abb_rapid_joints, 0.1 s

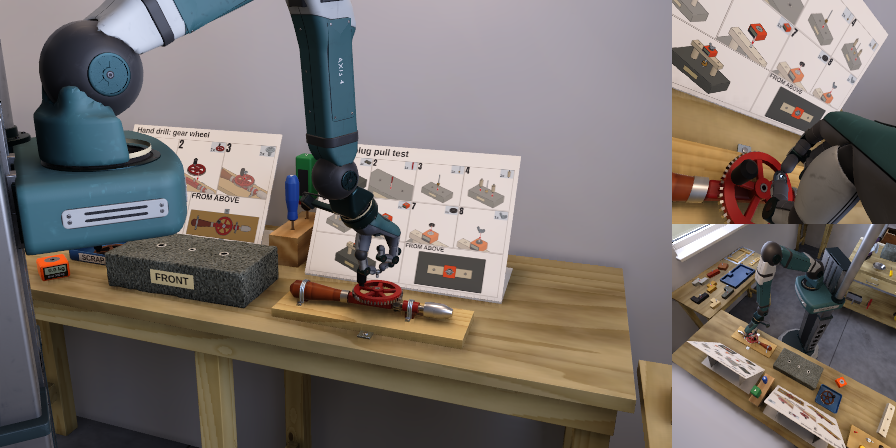R joints -14 55 120 -32 0, 526 128 90, 0 0 -100, 97 23 0, 4, tips 18 33 106, 18 60 107, 6 44 65. Torso joints 802. Base. Camera -22 -838 557, 41 86 -32, 90 -43 0
MoveAbsJ [-13.6,55.2,119.7,-32.0,0.4], vmax, fine, tool0;
g_MoveTo 4.0;
Set_thumb [17.5,33.3,106.5];
Set_index [18.1,60.3,107.5];
Set_middle [6.4,44.3,64.7];
Set_torso [801.9];
Set_base [0.0,0.0,0.0];

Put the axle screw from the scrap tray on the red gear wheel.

MoveAbsJ [-13.3,56.4,119.1,-32.6,0.2], vmax, fine, tool0;
g_MoveTo 0.0;
Set_thumb [17.5,35.3,105.5];
Set_index [18.1,58.2,106.5];
Set_middle [6.4,44.3,65.7];
